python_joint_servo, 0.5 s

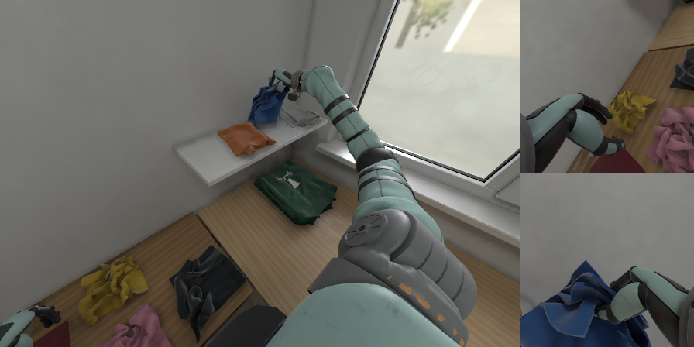R joints 31 71 8 81 88 -51 7, 574 -536 1341, 68 3 -73, 73 3 68, 6, tips 15 23 105, 18 42 105, 4 42 105. L joints 81 83 -105 137 47 -58 102, 377 235 1052, 0 0 -100, -98 21 0, 36, tips 13 -15 105, 18 -64 105, 3 -64 105. Torso joints 391. Base. Head -40 40. Camera 66 -55 1532, 57 -49 -65, -64 -76 1
right.servo_j([0.545, 1.244, 0.144, 1.408, 1.529, -0.891, 0.116])
right.gripper.move(0.006)
right.move_thumb(0.015, 0.023, 0.105)
right.move_index(0.018, 0.042, 0.105)
right.move_middle(0.004, 0.042, 0.105)
left.servo_j([1.418, 1.442, -1.827, 2.392, 0.816, -1.012, 1.777])
left.gripper.move(0.036)
left.move_thumb(0.013, -0.015, 0.105)
left.move_index(0.018, -0.064, 0.105)
left.move_middle(0.003, -0.064, 0.105)
torso.move(0.391)
base.move(0.000, 0.000, 0.000)
head.move(-0.700, 0.700)

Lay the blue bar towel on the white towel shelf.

right.servo_j([0.222, 1.179, 0.352, 1.607, 1.488, -0.739, 0.064])
right.gripper.move(0.000)
right.move_thumb(0.014, 0.049, 0.097)
right.move_index(0.016, 0.027, 0.098)
right.move_middle(0.004, 0.036, 0.101)
left.servo_j([1.419, 1.441, -1.827, 2.390, 0.817, -1.011, 1.776])
head.move(-0.698, 0.700)
